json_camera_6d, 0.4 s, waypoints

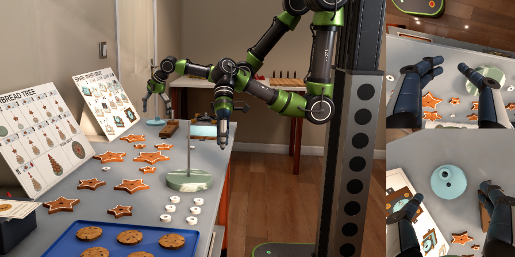R -179 -88 1888, 0 97 25, 94 9 -33, 108, tips 0 -63 145, 12 62 147, -12 62 147. L 97 46 1279, -1 97 24, -6 24 -97, 27, tips 0 22 146, 12 -21 146, -12 -21 146. Base. Camera 1302, 1 -97 -25
{"right": {"position": [-0.179, -0.088, 1.888], "rotation": [0.339, -0.231, 0.912, 0.941, 0.088, -0.327], "gripper": 0.108, "thumb": [0.000, -0.063, 0.145], "index": [0.012, 0.062, 0.147], "middle": [-0.012, 0.062, 0.147]}, "left": {"position": [0.097, 0.046, 1.279], "rotation": [0.998, 0.021, -0.057, -0.060, 0.244, -0.968], "gripper": 0.027, "thumb": [0.000, 0.022, 0.146], "index": [0.012, -0.021, 0.146], "middle": [-0.012, -0.021, 0.146]}, "base": [0.000, 0.000, 0.000]}

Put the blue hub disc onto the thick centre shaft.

{"right": {"position": [-0.185, -0.037, 1.904], "rotation": [0.366, -0.231, 0.902, 0.931, 0.101, -0.352], "gripper": 0.108, "thumb": [0.000, -0.063, 0.145], "index": [0.012, 0.062, 0.147], "middle": [-0.012, 0.062, 0.147]}, "left": {"position": [0.097, 0.046, 1.278], "rotation": [0.998, 0.021, -0.057, -0.060, 0.244, -0.968], "gripper": 0.027, "thumb": [0.000, 0.023, 0.146], "index": [0.012, -0.022, 0.147], "middle": [-0.012, -0.021, 0.146]}, "base": [0.000, 0.000, 0.000]}
